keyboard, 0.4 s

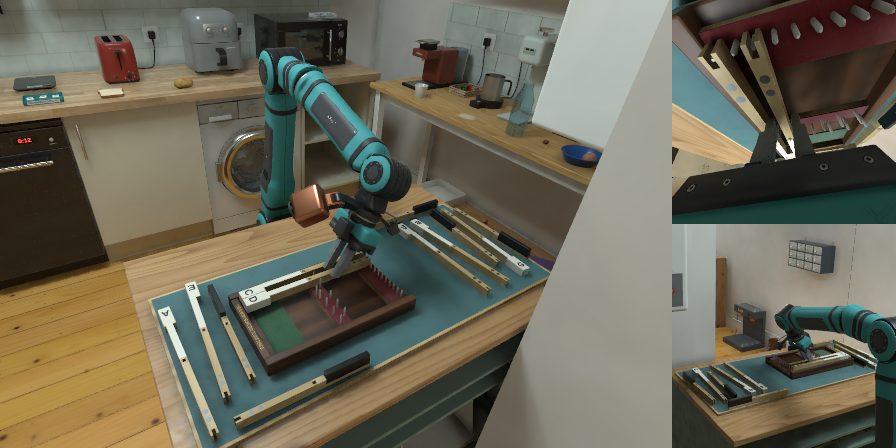R 19 572 690, -44 86 -27, 53 1 -85, 21. Camera 1520, 2 55 83, 100 -4 0

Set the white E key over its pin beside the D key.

> r16 x1
